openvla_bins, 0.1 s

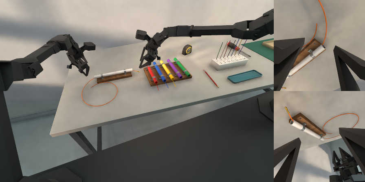R 21 -155 699, -58 53 62, -10 71 -70, 66. L -294 -107 719, 7 57 82, -69 -56 45, 50. Camera 524, -9 -71 -70

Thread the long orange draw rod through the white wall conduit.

129 128 127 128 128 128 255 128 128 125 128 128 128 195
